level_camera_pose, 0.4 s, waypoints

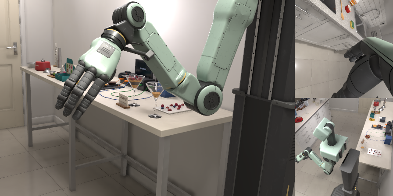R -146 193 724, -47 88 2, -6 -1 -100, 115, tips 19 -13 148, 27 125 149, 5 126 150, -16 126 145. Base. Camera 478, 1 23 97, 100 -5 0
R463548431453588502494499400115t500500500i500500500m500500500r500500500 B500500500

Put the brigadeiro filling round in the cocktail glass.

B574494407
